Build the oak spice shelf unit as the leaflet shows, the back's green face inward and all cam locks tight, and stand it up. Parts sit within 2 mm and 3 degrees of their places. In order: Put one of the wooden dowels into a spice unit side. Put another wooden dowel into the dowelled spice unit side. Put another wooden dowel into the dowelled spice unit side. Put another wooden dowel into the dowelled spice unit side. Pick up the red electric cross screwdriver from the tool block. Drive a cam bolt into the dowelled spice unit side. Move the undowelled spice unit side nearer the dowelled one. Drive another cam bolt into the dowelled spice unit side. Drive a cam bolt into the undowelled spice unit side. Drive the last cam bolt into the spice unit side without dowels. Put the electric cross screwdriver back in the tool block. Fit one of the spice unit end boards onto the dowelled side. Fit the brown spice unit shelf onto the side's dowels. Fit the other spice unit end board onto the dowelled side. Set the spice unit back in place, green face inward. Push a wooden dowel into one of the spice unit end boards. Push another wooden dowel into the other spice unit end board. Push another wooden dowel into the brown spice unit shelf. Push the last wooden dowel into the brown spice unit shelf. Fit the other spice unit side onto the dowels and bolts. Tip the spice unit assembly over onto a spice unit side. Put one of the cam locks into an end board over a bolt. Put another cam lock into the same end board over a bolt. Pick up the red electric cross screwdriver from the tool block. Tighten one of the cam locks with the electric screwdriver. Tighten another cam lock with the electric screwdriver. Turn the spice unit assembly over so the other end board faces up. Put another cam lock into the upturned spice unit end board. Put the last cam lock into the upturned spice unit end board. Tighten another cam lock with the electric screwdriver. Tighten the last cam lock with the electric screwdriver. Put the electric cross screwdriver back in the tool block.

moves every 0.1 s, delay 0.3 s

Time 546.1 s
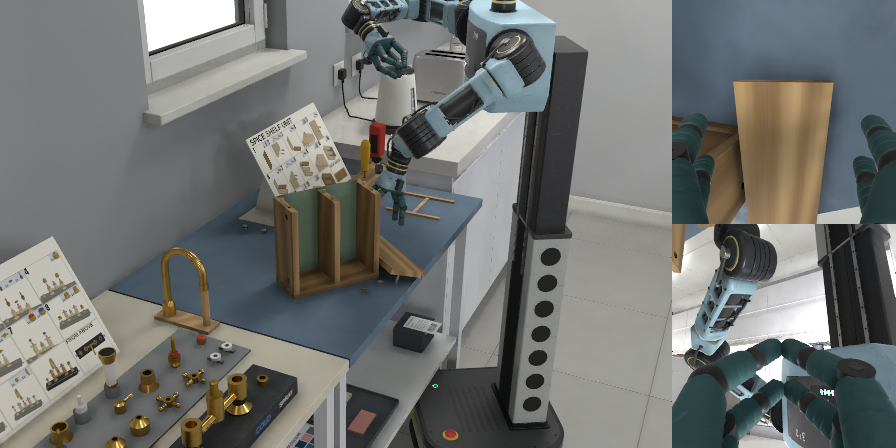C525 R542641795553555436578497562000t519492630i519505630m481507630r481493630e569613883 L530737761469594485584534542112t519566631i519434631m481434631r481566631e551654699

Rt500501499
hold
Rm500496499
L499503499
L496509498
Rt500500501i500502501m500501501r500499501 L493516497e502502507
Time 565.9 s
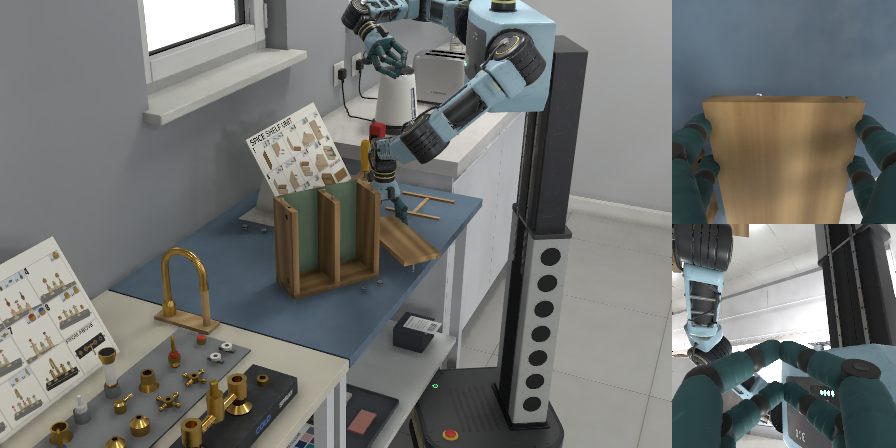C525 R542641795553555435578497562000t519491628i519503627m481505628r481494628e569613883 L533743764501600500590499544104t519559631i519439632m481440632r481560632e553656697

Rt500519490i500475484m500474484r500526484
Rt500526483i500465472m500466472r500535472
Rt500520488i500472479m500471478r500529478
Rt500514493i500481487m500479486r500521486
Rt500507497i500489494m500488493r500513493
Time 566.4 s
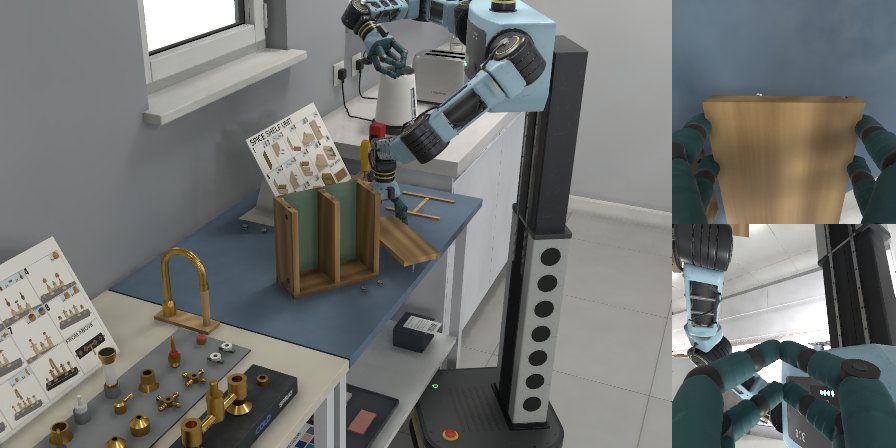C525 R542641795553555435578497562000t519493628i519502626m481504627r481495627e569613883 L533743764501600500590499544104t519559631i519439632m481440632r481560632e553656697

Rt500501500i500498499m500497498r500503498
Rt500496502i500505503m500504502r500496502
Ri500505502
hold
Rt500507497i500491495m500490495r500510495
Rt500519489i500475483m500474483r500526483
Rt500526483i500465472m500465471r500535472
Rt500520488i500472479m500472478r500529478
Rt500513493i500480487m500480486r500521486
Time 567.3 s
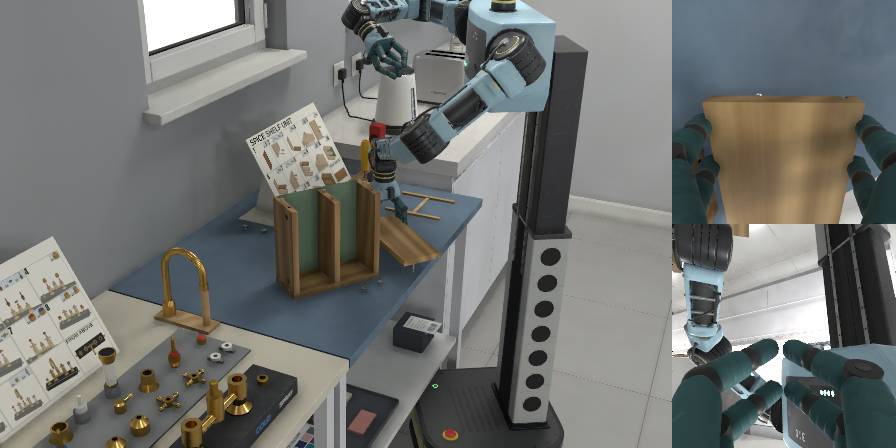C525 R542641795553555435578497562000t519490630i519506628m481507629r481492628e569613883 L533743764501600500590499544104t519559631i519439632m481440632r481560632e553656697

Rt500507497i500489494m500488493r500512493
Rt500501500i500498499m500497498r500503498
Rt500496502i500505503m500504502r500496502
Ri500505502
hold
Rt500507497i500491495m500490495r500510495
Rt500519490i500475484m500474483r500526484
Rt500526483i500465472m500465471r500535472
Rt500520487i500472479m500472477r500529478
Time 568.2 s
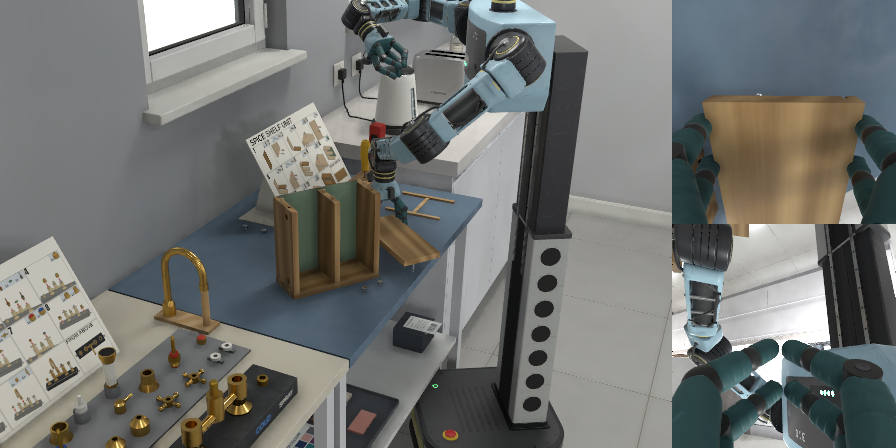C525 R542641795553555435578497562002t519489630i519507628m481508629r481491629e569613883 L533743764501600500590499544104t519559631i519439632m481440632r481560632e553656697

Rt500514492i500481487m500479486r500521486
Rt500507496i500489493m500488492r500512492
Rt500501500i500498499m500497499r500503499
Rt500496502i500506503m500504502r500496502
Ri500506502 Lt499462501i501557496r501450498
hold
Rt500509495i500488493m500487493r500513493
Rt500521488i500472481m500472480r500528480
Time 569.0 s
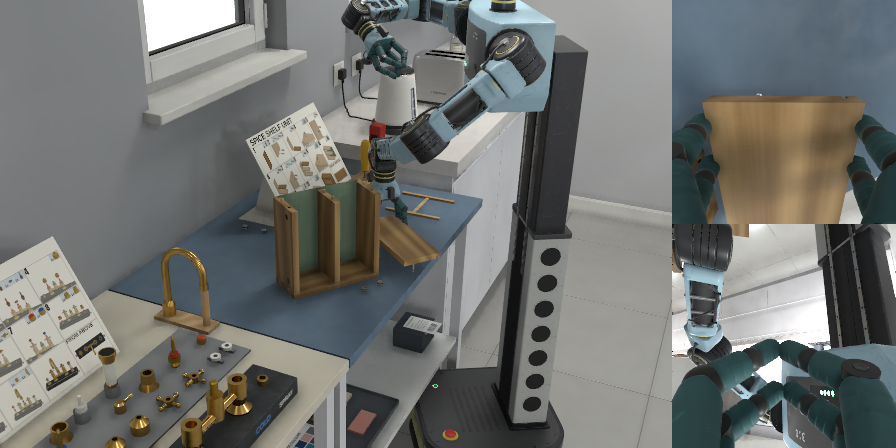C525 R542641795553555435578497562000t519490630i519505628m481507628r481492628e569613883 L533743764501600500590499544104t519559631i519439632m481440632r481560632e553656697

Rt500526483i500465472m500466471r500534471
Rt500518490i500475482m500474481r500527481
Rt500512494i500483489m500482488r500518488
Rt500506498i500492496m500491495r500509495
Rt500499501i500501501m500500501r500500501
Rt500496502i500505503m500504502r500496502
Ri500505502
hold
Rt500510496i500488493m500487493r500513493
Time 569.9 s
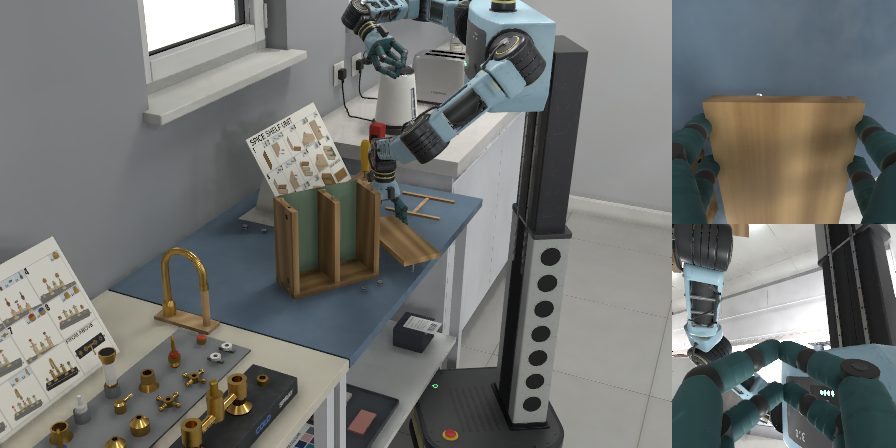C525 R542641795553555435578497562000t519491629i519503627m481505627r481493627e569613883 L533743764501600500590499544104t518559631i519440632m481440632r481560632e553656697

Rt500521488i500472481m500472481r500529481
Rt500526483i500466472m500466471r500535472
Rt500519488i500474480m500473479r500527480
Rt500512493i500482488m500481487r500519487
Rt500506497i500491495m500489494r500510494
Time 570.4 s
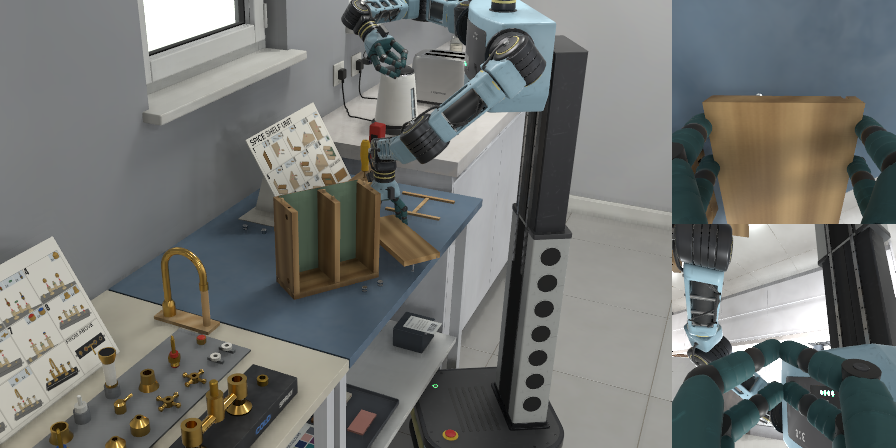C525 R542641795553555435578497562000t519492629i519503626m481505627r481494627e569613883 L533743764501600500590499544104t518559631i519440632m481440632r481560632e553656697

Rt500500501i500500501m500499499r500501499
Rt500496502i500505503m500504502r500496502
Ri500505502
hold
Rt500510495i500486492m500485492r500515492
Rt500522487i500471479m500470479r500530479
Rt500525483i500467472m500466471r500534472
Rt500518489i500475481m500474480r500526480
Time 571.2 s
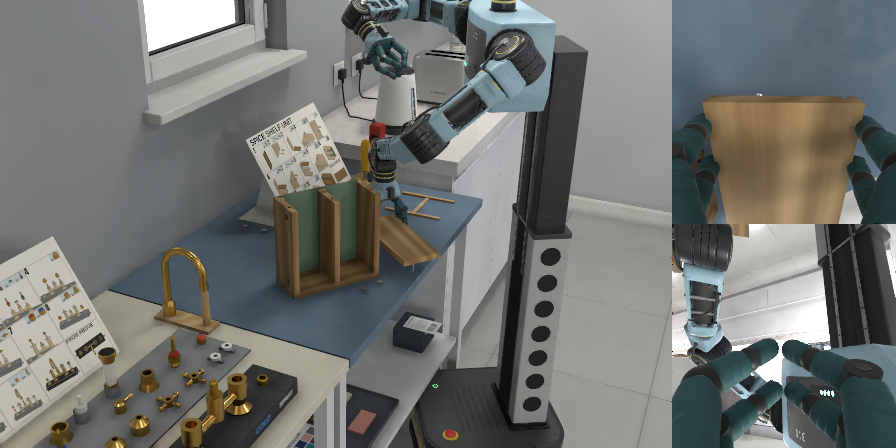C525 R542641795553555435578497562002t519488630i519507629m481508629r481491629e569613883 L533743764501600500590499544104t518559631i519440632m481440632r481560632e553656697

Rt500511494i500484489m500482488r500518488
Rt500505498i500492496m500491495r500509495
Rt500499501i500502501m500500501r500500501
Rt500496502i500506503m500504502r500496502
hold
L501497499
Rt500510495i500486492m500485492r500515492 L500491502
Rt499522487i500471479m500470479r500530479 L498482505
Rt499526484i500466472m500466472r500534472 L496473509e491489502
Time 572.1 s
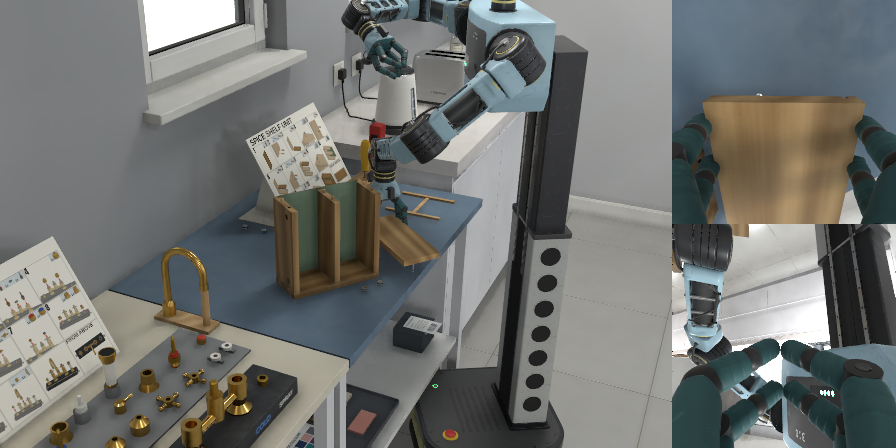C525 R542641795553555435578497562001t519489630i519506628m481507629r481491629e569613883 L533743764501600500590499544104t518559631i519440632m481440632r481560632e553656697

Rt500518490i500475482m500474480r500527481 L495466511e489486503
Rt500512494i500483489m500482488r500518488 L495461511e488484502
Rt500505498i500492496m500491495r500510495 L496458509e489484501
Rt500499501i500501501m500501500r500501500 L498455506e489483498
Rt500496502i500505503m500504502r500496502 L499452503e490482495
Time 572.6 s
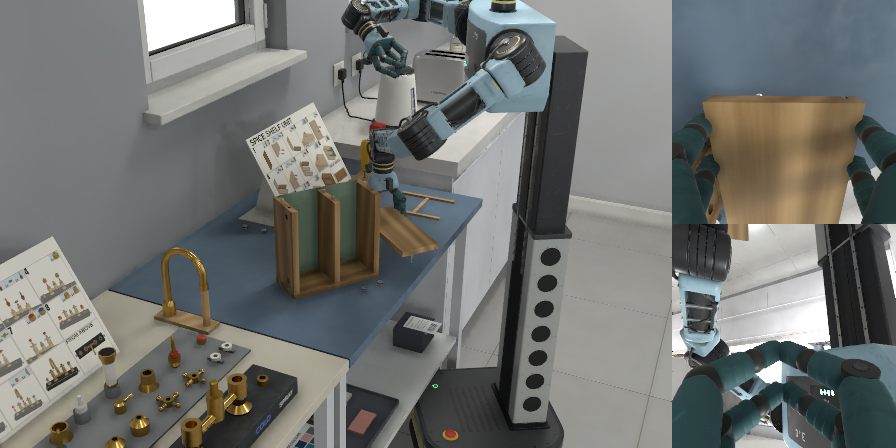C525 R542641795553555435578497562000t518493628i519502626m481504627r481494627e569613883 L531736767501600500590499544104t518559631i519440632m481440632r481560632e550654697

Ri500505502 L500450501e490481494
Ri500503501 L500449499e490481494
Rt500510495i500486492m500485492r500515492 L501449499e490480496
Rt500521488i500471480m500470479r500530480 L502449499e491480496
Rt500525484i500467472m500466471r500534472 L501449499e491480498
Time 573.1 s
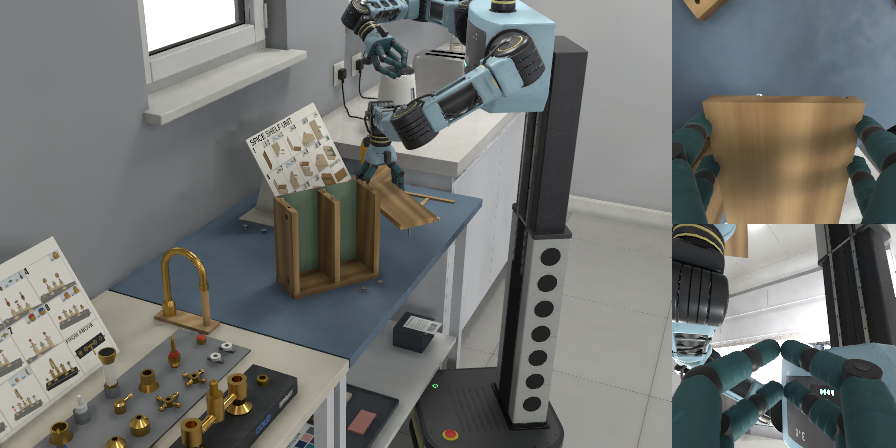C525 R542641795553555435578497562001t519489630i519506628m481508629r481491629e569613883 L530717769500600501590499544104t518559631i519440632m481440632r481560632e546647696

Rt500518489i500475481m500474480r500526480 L501449499e492480498
Rt500511494i500484489m500482488r500518488 L500450498499499499500e492481499
Rt500505498i500493496m500491495r500509495 L500452497499498499500e493481499
Rt500499501i500502501m500499500r500500501 L496458492499495499500e494482496
Rt500496502i500506503m500504502r500496502 L491465486499491500500
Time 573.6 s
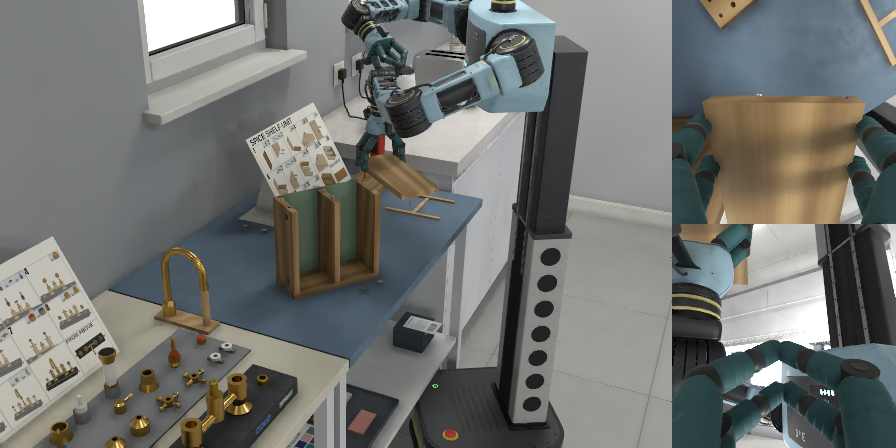C525 R542641795553555435578497562000t519492628i519502626m481504627r481495627e569613883 L530695769500600501590500544104t518559631i519440632m481440632r481560632e542639693

Rt500496502 L481476476499483500500
L472484466499475500500
Rt500510495i500486492m500485492r500515492 L465493456499468499500
Rt500522487i500471479m500470479r500530479 L461498450498465499500
Rt500526483i500466472m500466471r500534472 L459500448498463500500
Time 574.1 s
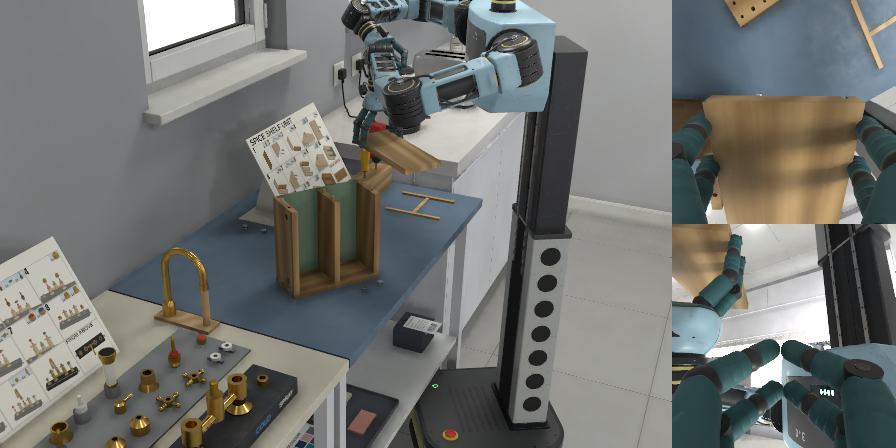C525 R542641795553555435578497562001t519489630i519506628m481507629r481491629e569613883 L527679766500600501585500553104t518559631i519440632m481440632r481560632e540632690

Rt500518490i500475482m500474480r500526481 L459501448498462500500
Rt500512494i500483490m500482488r500518488 L459500448499462500500t501462502r500451499
Rt500505498i500492496m500491495r500510495 L459501448499462500500
Rt500499501i500501501m500501500r500501500 L459501447499462500500e506495484
Rt500496502i500505503m500504502r500496502 L459501447499462500500e504494488
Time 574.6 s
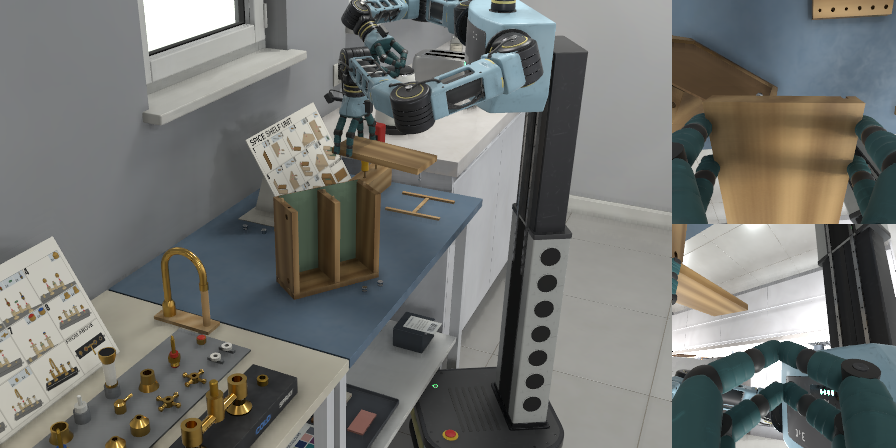C525 R542641795553555435578497562000t519493628i519502626m481504627r481495627e569613883 L510678746500600500548499588104t518559631i519440632m481440632r481560632e544632677

L458500447499462500500e503493491
L459500449499463500500e500494497
Rt500510495i500486492m500485492r500515492 L462500453499466500500e499493500
Rt500522488i500471479m500470479r500530479 L468501460499470500500
Rt500525484i500467472m500466472r500534472 L477503470499478500500
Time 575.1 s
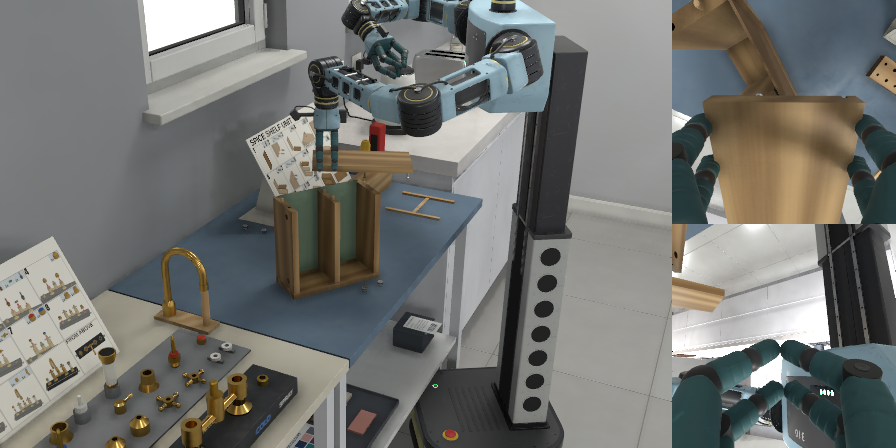C525 R542641795553555435578497562001t519489630i519506628m481508629r481492629e569613883 L492679723501600500493500600104t519559631i519440632m481440632r481560632e547630670

Rt500518489i500475481m500474480r500526480 L486506481499486501500
Rt500511494i500483489m500482488r500518488 L494510490
Rt500505498i500492495m500490494r500509495 L499513496
Rt500498501i500501500m500499500r500500501 L501510499
Rt500496502i500506502m500504502r500496502
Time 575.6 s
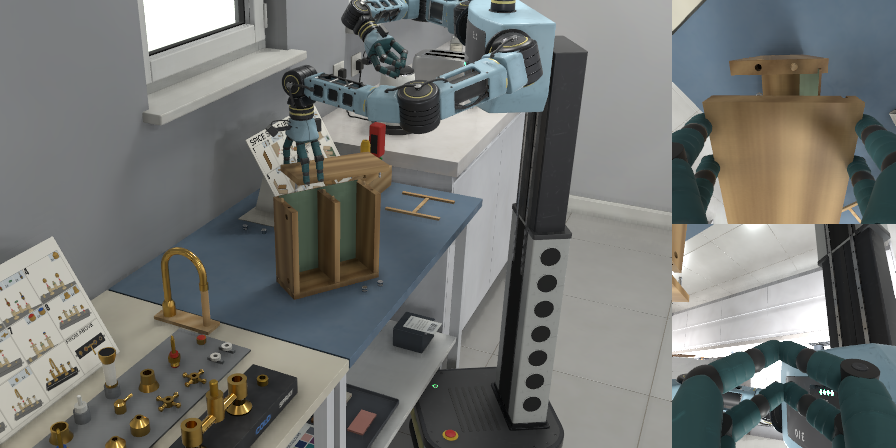C525 R542641795553555435578497562000t519493628i519502626m481504627r481495627e569613883 L479680707501600500454501589104t519559631i519440632m481440632r481560632e546629670

Rt500496502i500505502 L501500500500500499500
L502499500501500499500
Rt500510495i500486493m500485492r500515492
Rt500522487i500471480m500470479r500530479
Rt500526483i500466472m500466471r500534472
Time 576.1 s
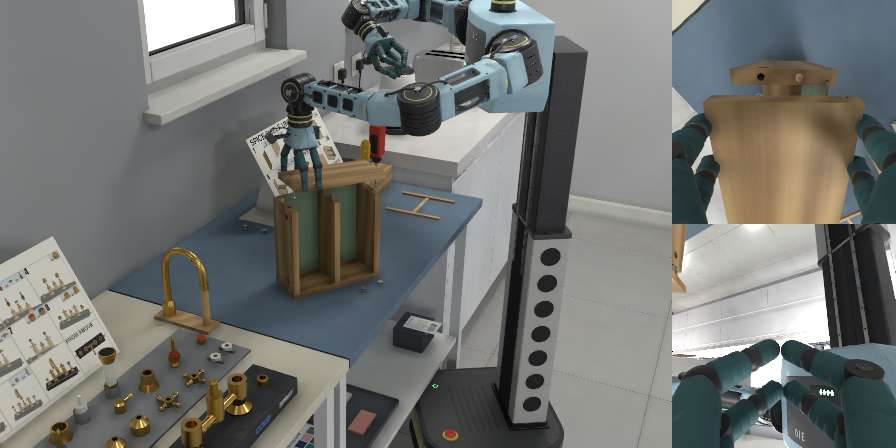C525 R542641795553555435578497562001t519489630i519507628m481507629r481491629e569613883 L478684706500600499452501588104t519559631i519440632m481440632r481560632e546630671

Rt500520488i500473479m500471477r500529478 L502498499501500499500
Rt500514493i500480487m500479485r500521486
Rt500508496i500489493m500487492r500513492
Rt500501500i500498499m500496498r500504498
Rt500496502i500506503m500504502r500496502
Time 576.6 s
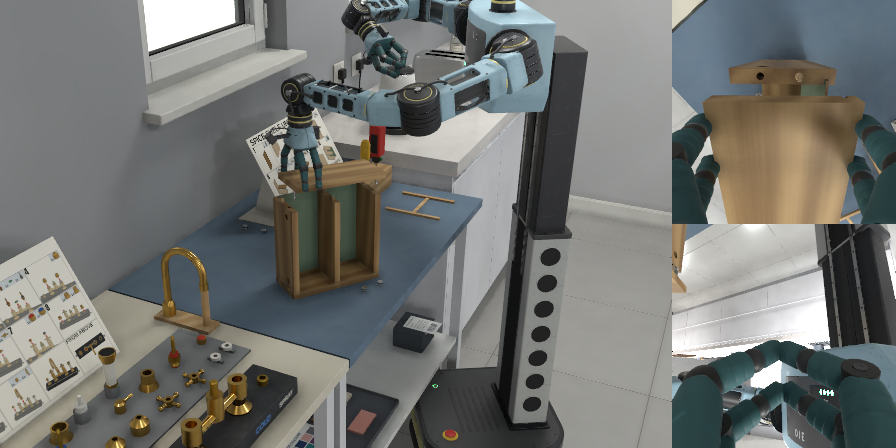C525 R542641795553555435578497562000t519493628i519502626m481504627r481495627e569613883 L478684707500600500452500588104t519559631i519440632m481440632r481560632e546630671

Rt500496502r500496502
hold
Rt500505498i500493497m500492496r500508496
Rt500518491i500476485m500475485r500525485
Rt500527483i500465471m500464471r500536471
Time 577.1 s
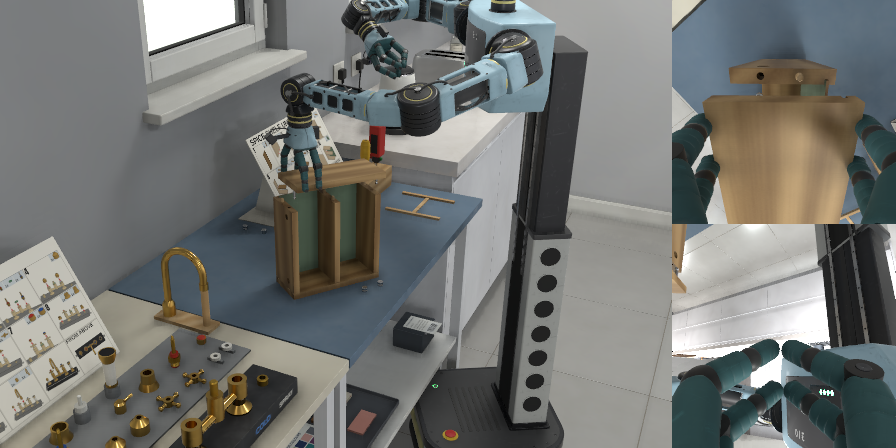C525 R542641795553555435578497562002t519489630i519507628m481508629r481491629e569613883 L478684707500600500452500588104t519559631i519440632m481440632r481560632e546630671

Rt500521487i500472478m500470477r500530477
Rt500514492i500480486m500478485r500522485
Rt500508496i500488493m500487492r500514492
Rt500501500i500497499m500496498r500505498
Rt500496502i500505503m500504502r500497502
Rt500496502r500496502
Rr500497501 Lt499461501
Rt500507497i500491495m500490495r500510495
Rt500519490i500475483m500474483r500526483
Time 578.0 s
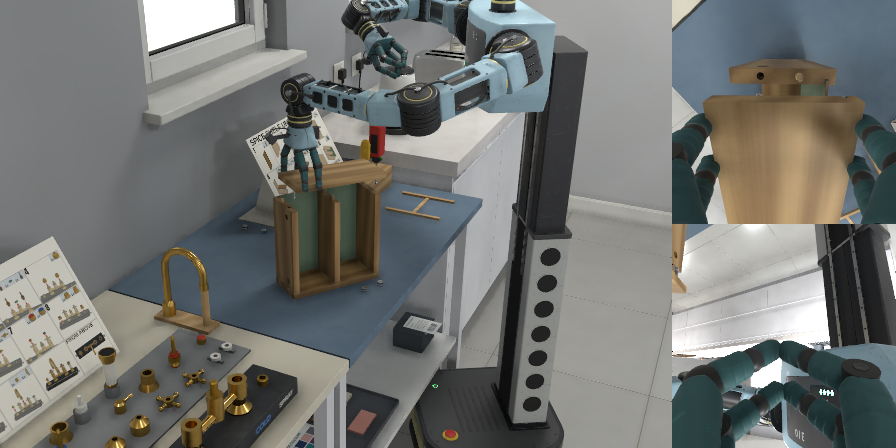C525 R542641795553555435578497562000t519491629i519504627m481506628r481493628e569613883 L478684707500600500452500588104t519559631i519440632m481440632r481560632e546630671

Rt500526483i500466471m500465471r500535471
Rt500520487i500472478m500471477r500529477
Rt500514492i500481487m500479485r500521486
Rt500507497i500489494m500488493r500512493
Rt500501500i500498499m500497498r500503499
Rt500496502i500505503m500504502r500496502
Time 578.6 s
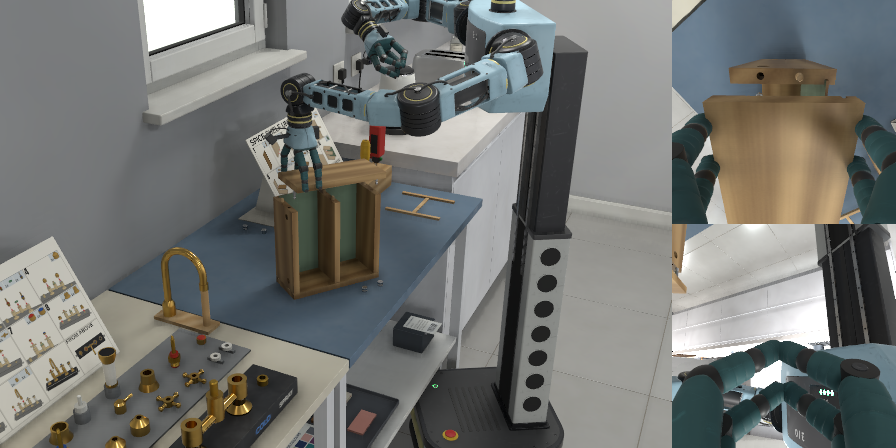C525 R542641795553555435578497562000t519492628i519503626m481505628r481494627e569613883 L478684707500600500452500588104t518559631i519440632m481440632r481560632e546630671

Ri500505502r500496502
hold
Rt500506498i500493496m500491496r500508496
Rt500518491i500476485m500475484r500525485
Rt500526483i500465472m500464470r500536471
Rt500520488i500473480m500471478r500529479
Rt500513492i500481487m500479486r500521486
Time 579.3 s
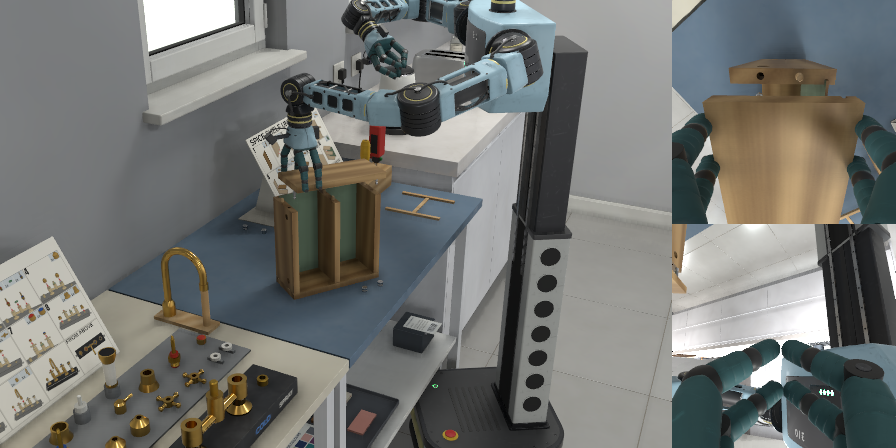C525 R542641795553555435578497562000t519491629i519504627m481505628r481493628e569613883 L478684707500600500452500588104t518559631i519440632m481440632r481560632e546630671

Rt500507497i500490494m500488493r500512493
Rt500501500i500499500m500497499r500503499
Rt500496502i500505503m500503502r500497502
Ri500505502m500503501r500497501
hold
Rt500510495i500486492m500485491r500515492
Rt500522487i500471479m500470479r500530479
Rt500525483i500467472m500466471r500534472
Rt500518489i500475481m500474480r500527480
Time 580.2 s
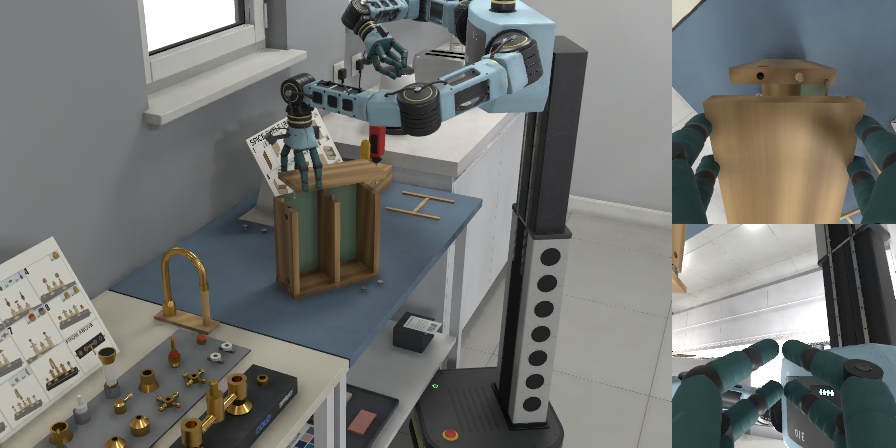C525 R542641795553555435578497562002t519489630i519507629m481508629r481491629e569613883 L478684707500600500452500588104t518559631i519440632m481440632r481560632e546630671

Rt500511494i500484489m500482488r500518488
Rt500505498i500492496m500490495r500510495
Rt500498501i500502501m500499500r500501500
Rt500496502i500506503m500504502r500496502
hold
Rt500500499i500501500m500499499r500501499
Rt500513493i500482489m500481488r500519488
Rt500524485i500468475m500468474r500533475
Rt500522486i500469475m500468474r500532474
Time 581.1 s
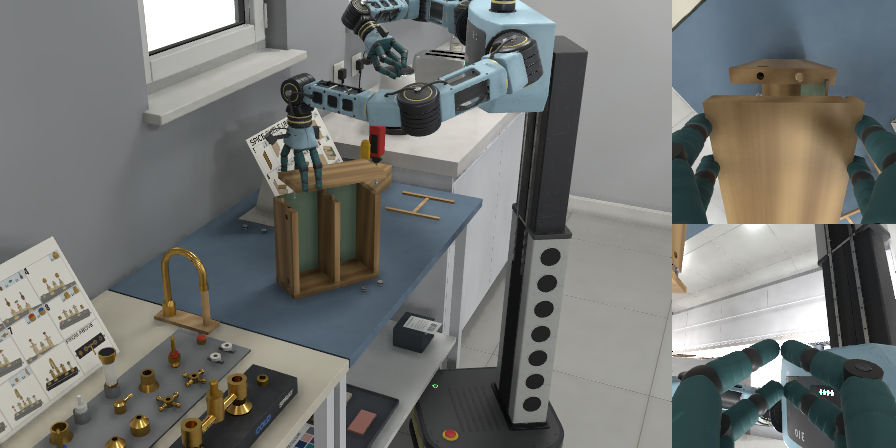C525 R542641795553555435578497562001t519489630i519506628m481507629r481491629e569613883 L478684707500600500452500588104t518559631i519440632m481440632r481560632e546630671

Rt500515492i500478485m500476484r500524484
Rt500509496i500487492m500485491r500515491
Rt500502500i500495498m500494497r500506497
Rt500496503i500505503m500503502r500497502
Rt500495502i500506502m500504502r500496502 Lt500461501r500452499
Ri500505502
Rt500504498i500495497m500494497r500506497
Rt500517491i500477486m500477486r500523486
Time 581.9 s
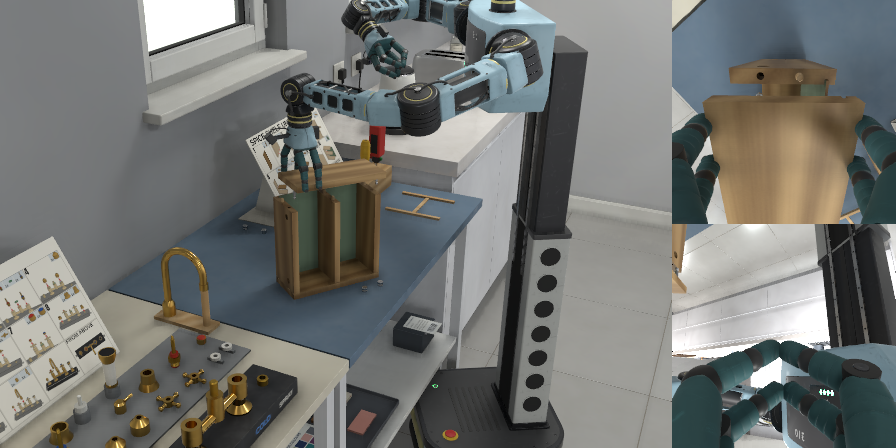C525 R542641795553555435578497562000t519490629i519505627m481506628r481492628e569613883 L478684707500600500452500588104t518559631i519440632m481440632r481560632e546630671

Rt500527484i500465473m500465473r500535473
Rt500522486i500470476m500468474r500532475
Rt500516491i500479485m500476483r500524483
Rt500510495i500487491m500484490r500516490
Rt500503499i500496497m500493496r500507496
Rt500497502i500505502m500502501r500498501
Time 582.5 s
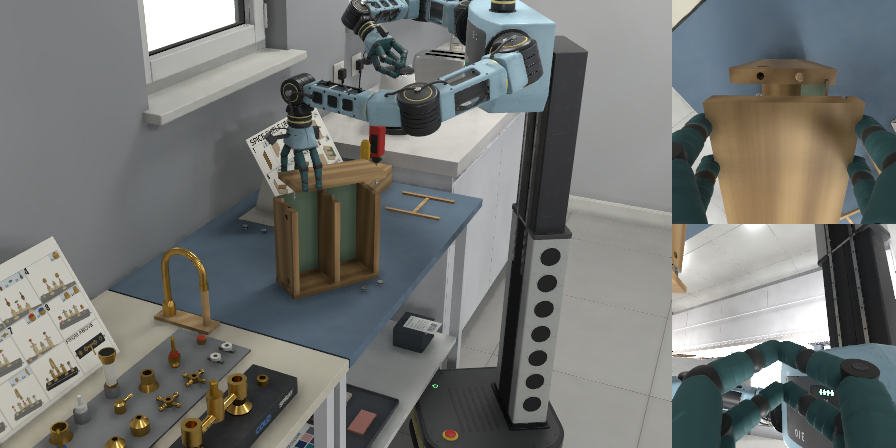C525 R542641795553555435578497562000t519492628i519502626m481504627r481494627e569613883 L478684707500600500452500588104t519559631i519440632m481440632r481560632e546630671

Rt500496502i500506503m500504502r500496502
hold
Rt500503499i500497499m500497498r500503498
Rt500515492i500479487m500479487r500521487
Rt500525485i500466474m500466474r500534474
Ri500470476m500469475r500531476
Rt500515492i500478485m500477484r500523485
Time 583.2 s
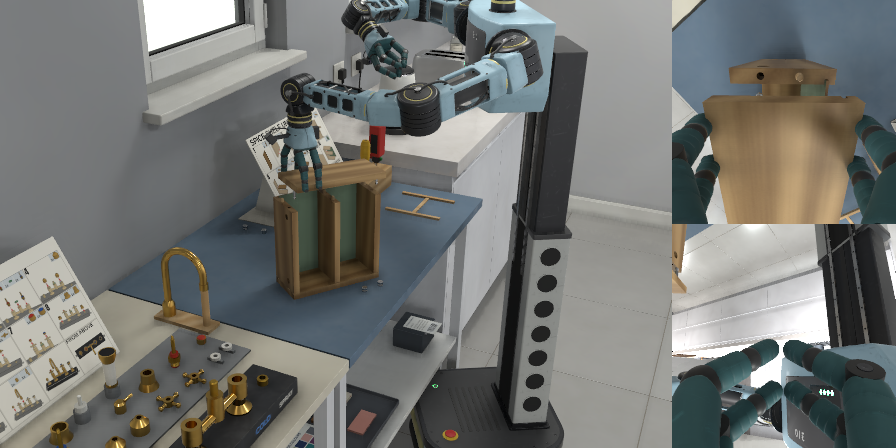C525 R542641795553555435578497562000t519490629i519506628m481506628r481492628e569613883 L478684707500600500452500588104t519559631i519440632m481440632r481560632e546630671

Rt500509496i500487492m500486491r500515492
Rt500502499i500496498m500494497r500506497
Rt500496502i500505503m500504502r500496502
Rt500496502i500505503m500504502
hold
Rt500508497i500490495m500489495r500511495
Rt500520489i500474482m500473482r500527483
Rt500526483i500465471m500465471r500535472
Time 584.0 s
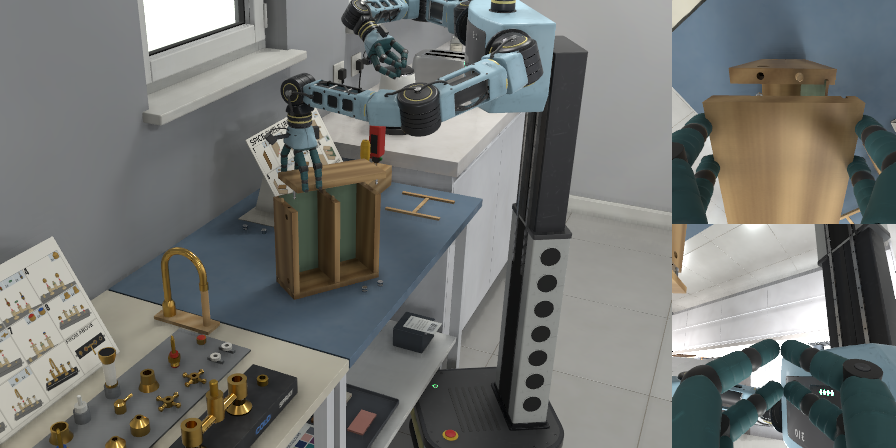C525 R542641795553555435578497562001t519489630i519506628m481508628r481491628e569613883 L478684707500600500452500588104t519559631i519440632m481440632r481560632e546630671

Rt500519488i500474480m500473479r500527480
Rt500512493i500482488m500481487r500519487
Rt500506497i500491494m500490494r500510494
Rt500499501i500499500m500499500r500501500
Rt500496502i500505502m500504502r500496502
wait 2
Rt500509496i500488494m500487493r500513493
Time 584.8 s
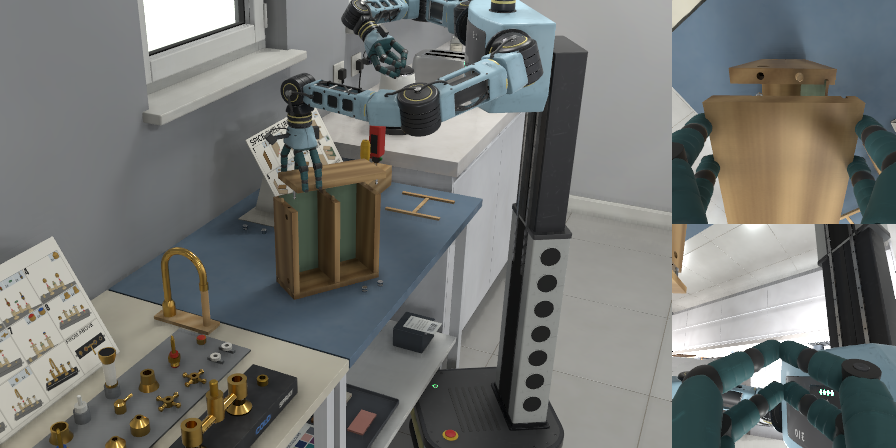C525 R542641795553555435578497562000t519491629i519504627m481506628r481493628e569613883 L478684707500600500452500588104t519559631i519440632m481440632r481560632e546630671

Rt500521488i500472481m500471480r500529480
Rt500526483i500466472m500466471r500534472
Rt500519489i500474481m500473480r500527480
Rt500513493i500482488m500481487r500519487
Rt500506497i500491495m500490494r500510494
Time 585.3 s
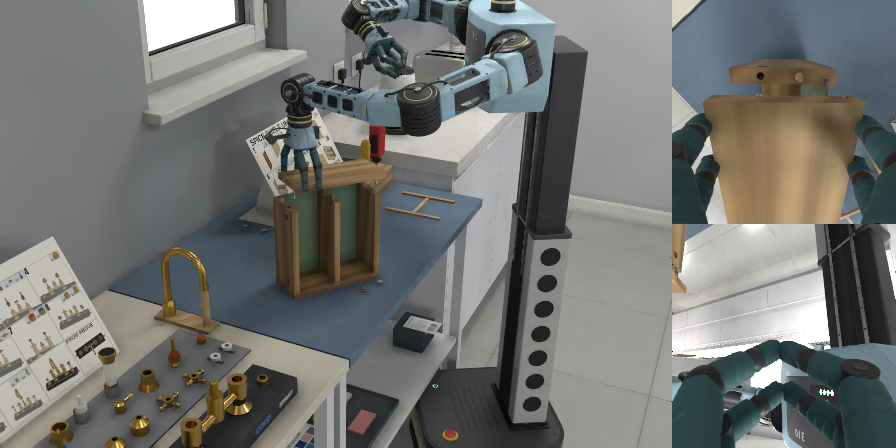C525 R542641795553555435578497562000t519492628i519503626m481505627r481494627e569613883 L478684707500600500452500588104t519559631i519440632m481440632r481560632e546630671

Rt500500501i500500501m500499500r500501500
Rt500496502i500505502m500504502r500496502
Ri500505502
hold
Rt500509495i500488493m500487493r500513493
Rt500521488i500472481m500471480r500528481
Rt500526483i500466472m500466471r500534472
Rt500519489i500474481m500473480r500527480
Rt500513494i500482489m500481488r500519488
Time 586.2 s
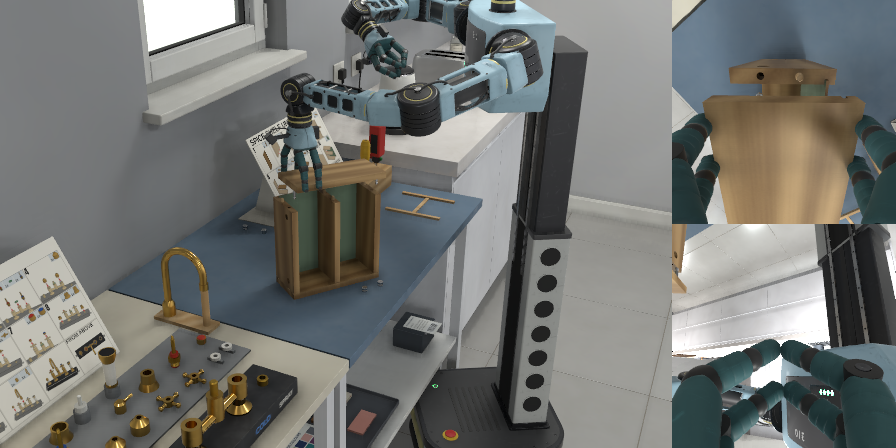C525 R542641795553555435578497562000t519492628i519504627m481505628r481494627e569613883 L478684707500600500452500588104t519559631i519440632m481440632r481560632e546630671

Rt500506497i500491495m500490494r500510494
Rt500500501i500500501m500499500r500501500
Rt500496502i500505502m500504502r500496502
Ri500505502m500504502
hold
Rt500509496i500488494m500487493r500513494
Rt500521488i500472481m500471480r500529481
Rt500526483i500465472m500465471r500535472
Rt500520488i500473479m500472478r500528478
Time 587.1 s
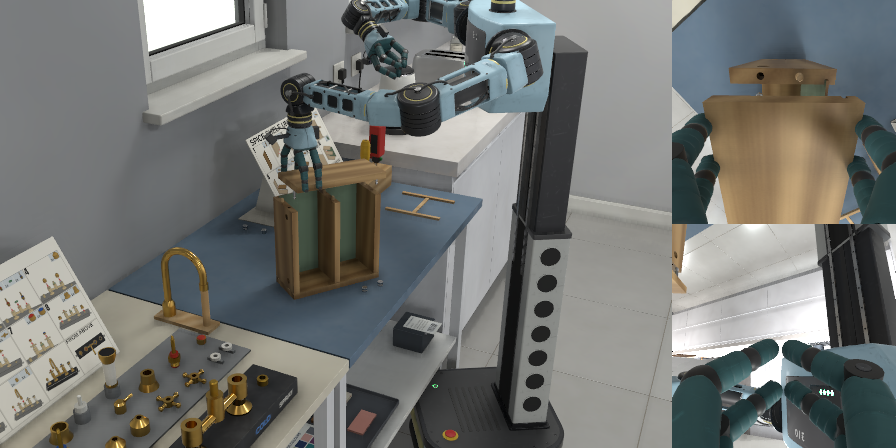C525 R542641795553555435578497562002t519488630i519507628m481508629r481491629e569613883 L478684707500600500452500588104t519559631i519440632m481440632r481560632e546630671

Rt500514493i500481487m500479486r500520486
Rt500507497i500489494m500488493r500512493 Lt500460501i500558496m500555497r500453499
Rt500501500i500498499m500497499r500503499
Rt500496502i500505502m500504502r500496502
Ri500505502
hold
Rt500508496i500490495m500489494r500512494
Rt500520489i500474482m500473482r500527482
Rt500526483i500465472m500466471r500535472
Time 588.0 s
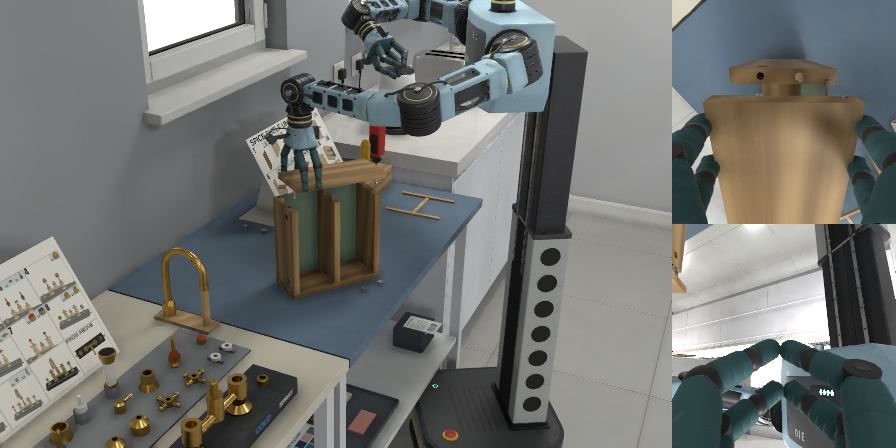C525 R542641795553555435578497562000t519489630i519506628m481507629r481491629e569613883 L478684707500600500452500588104t519559631i519440632m481440632r481560632e546630671

Rt500519488i500473479m500472478r500528479
Rt500513493i500481488m500480487r500520487
Rt500507497i500490494m500489493r500511493
Rt500500501i500499500m500498499r500502499
Rt500496502i500505502m500504502r500496502
Ri500505502
hold
Rt500508496i500489494m500488494r500512494
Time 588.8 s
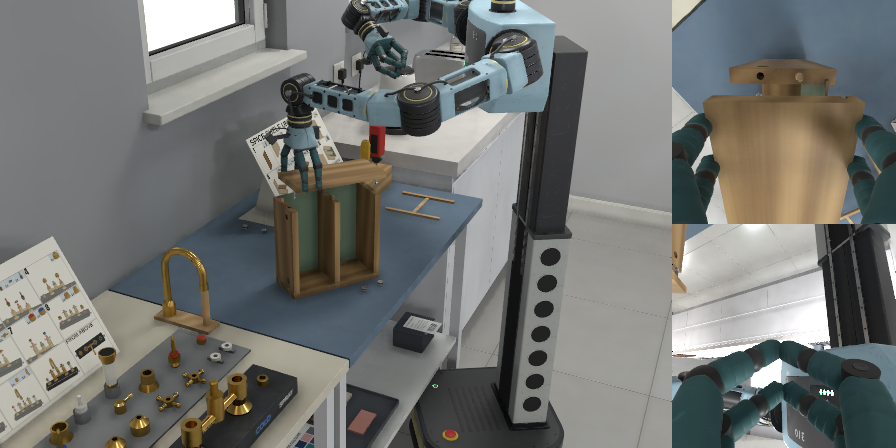C525 R542641795553555435578497562000t519491629i519503627m481506627r481493627e569613883 L478684707500600500452500588104t519559631i519440632m481440632r481560632e546630671

Rt500520489i500473482m500473482r500527482
Rt500526483i500465472m500466471r500535471
Rt500520488i500473480m500472479r500528479
Rt500513493i500482488m500480487r500520487
Rt500507497i500490495m500489494r500511494
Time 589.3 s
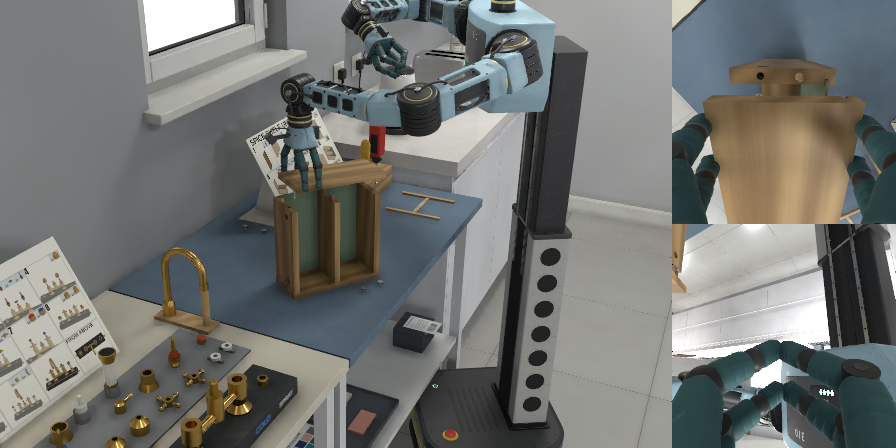C525 R542641795553555435578497562000t519493628i519502626m481504627r481494627e569613883 L478684707500600500452500588104t519559631i519440632m481440632r481560632e546630671

Rt500501500i500499500m500498499r500502499
Rt500496502i500505503m500505502r500496502
Ri500505502m500504502
hold
Rt500508496i500490494m500488494r500512494
Rt500520489i500474482m500473482r500528482
Rt500526483i500465472m500465471r500535472
Rt500519489i500473480m500472479r500528479
Rt500513493i500481488m500480487r500520487
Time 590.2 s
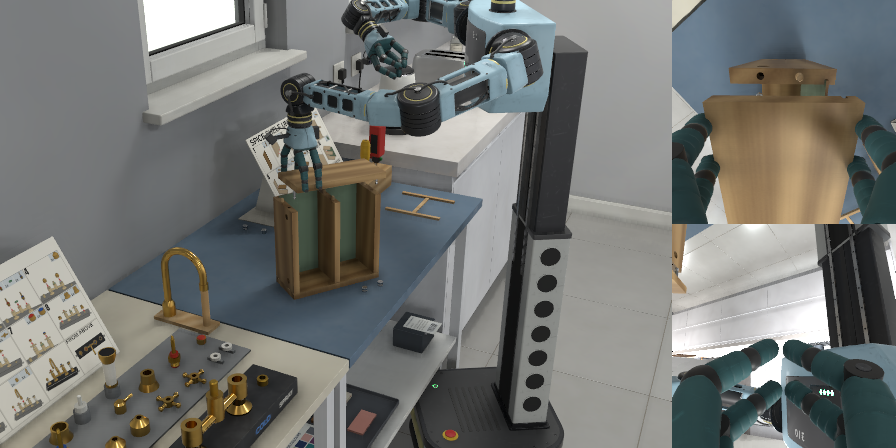C525 R542641795553555435578497562000t519490629i519506628m481507628r481492628e569613883 L478684707500600500452500588104t519559631i519440632m481440632r481560632e546630671

Rt500507497i500490494m500489493r500511493
Rt500501500i500499500m500498499r500502499
Rt500496502i500505502m500504502r500496502
Ri500505502
hold
Rt500509496i500488494m500487493r500513493
Rt500521488i500472481m500471480r500528480
Rt500526483i500466472m500466471r500534471
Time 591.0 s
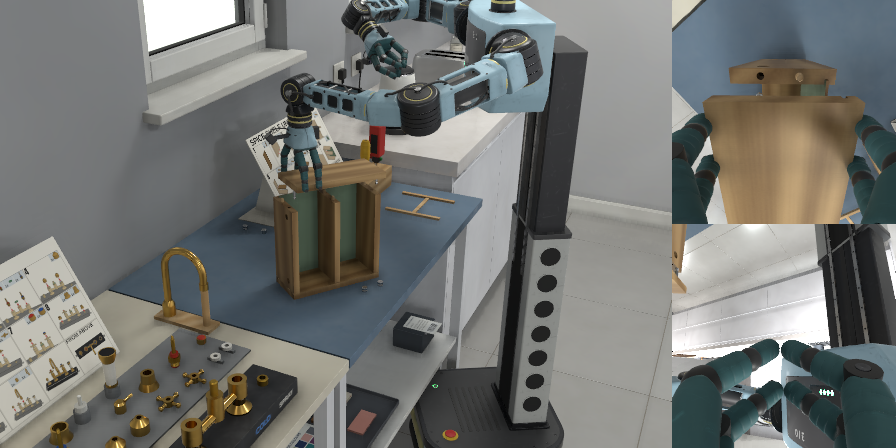C525 R542641795553555435578497562001t519489630i519506628m481508629r481491629e569613883 L478684707500600500452500588104t519559631i519440632m481440632r481560632e546630671

Rt500519489i500474481m500473480r500527480
Rt500512493i500482488m500481487r500519488
Rt500506497i500491495m500490494r500510494
Rt500499501i500499500m500499500r500501500
Rt500496502i500505502m500504502r500496502
Ri500505502
hold
Rt500509496i500488494m500487493r500513493
Rt500521488i500472481m500471480r500528481
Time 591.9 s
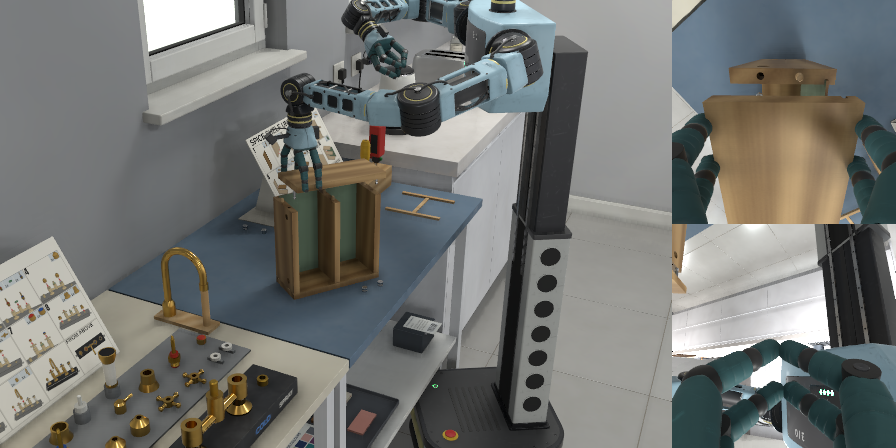C525 R542641795553555435578497562000t519489630i519505627m481507628r481492628e569613883 L478684707500600500452500588104t519559631i519440632m481440632r481560632e546630671

Rt500526483i500466472m500466471r500534472
Rt500519489i500475481m500474480r500527481
Rt500512494i500483489m500482488r500518489
Rt500506498i500492496m500491495r500510495
Rt500499501i500501501m500500501r500501500
Rt500496502i500505502m500504502r500496502
hold
Rt500500499i500500499m500499499r500501500
Rt500514493i500482489m500481488r500519489
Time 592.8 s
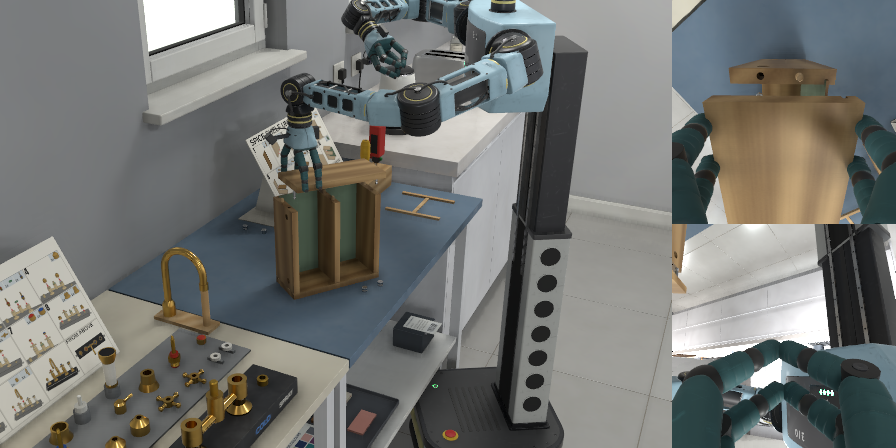C525 R542641795553555435578497562000t519491629i519504627m481506628r481493628e569613883 L478684707500600500452500588104t519559631i519440632m481440632r481560632e546630671

Rt500524485i500469476m500468475r500533475
Rt500523486i500470476m500468475r500532475
Rt500516491i500478484m500476483r500524483
Rt500509496i500486492m500485491r500515491
Rt500503499i500495498m500494497r500507497
Rt500496502i500505503m500503502r500497502
Rt500496502i500506503m500504502r500496502
Ri500505502 Lr500454499
Rt500505497i500493496m500493496r500507496
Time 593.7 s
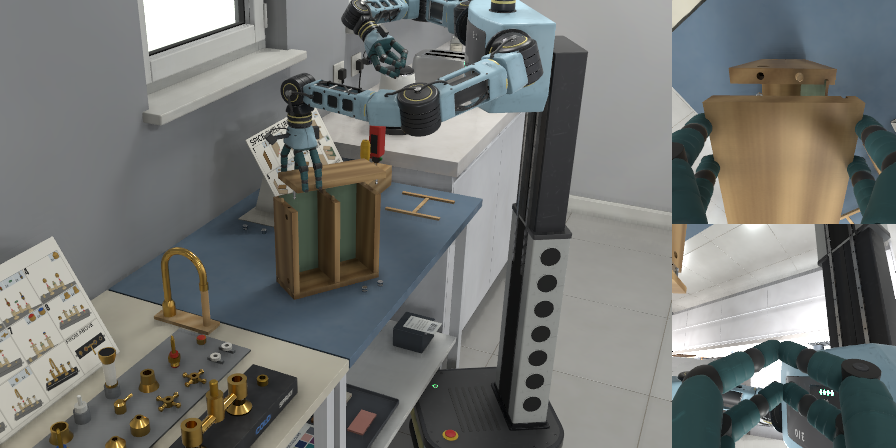C525 R542641795553555435578497562000t519492628i519503626m481505627r481494627e569613883 L478684707500600500452500588104t519559631i519440632m481440632r481560632e546630671

Rt500518491i500476485m500477485r500524485
Rt500526483i500465471m500465471r500535471
Rt500521488i500472479m500471478r500529478
Rt500514492i500480486m500479486r500521485
Rt500508496i500489493m500488493r500513492
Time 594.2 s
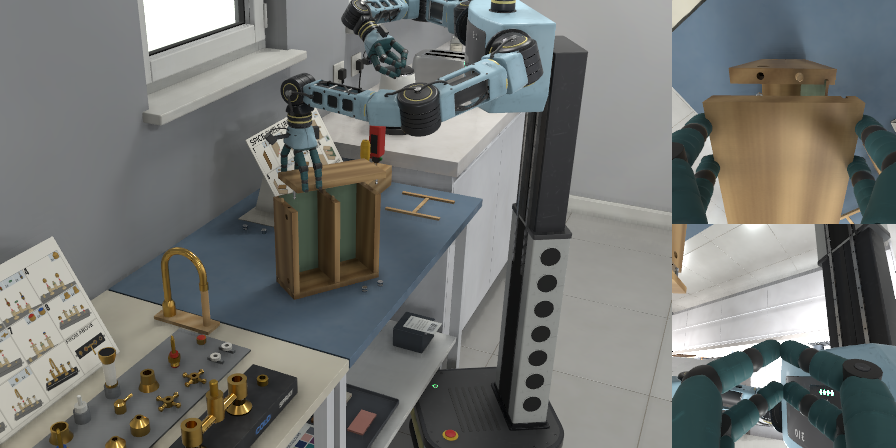C525 R542641795553555435578497562000t519492628i519503626m481505627r481494627e569613883 L478684707500600500452500588104t519559631i519440632m481440632r481560632e546630671

Rt500501500i500498499m500497499r500504498
Rt500496502i500506503m500505503r500496502
Rt500496502m500504502
hold
Rt500507497i500491495m500490495r500510495
Rt500519489i500474483m500474483r500526483
Rt500526483i500465472m500465472r500535472
Rt500520487i500472478m500471477r500529477
